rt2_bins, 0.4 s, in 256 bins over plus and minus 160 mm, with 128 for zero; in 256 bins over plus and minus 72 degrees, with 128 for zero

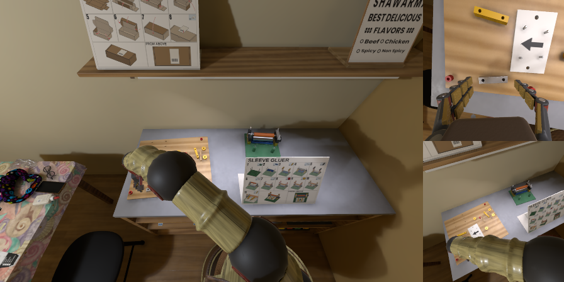R 316 627 62, 1 1 -100, 47 -88 0, 103. Base. Camera 48 216 931, 60 13 -79, 22 -98 0

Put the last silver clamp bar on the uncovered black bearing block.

0 128 129 106 128 128 128 57 128 128 128
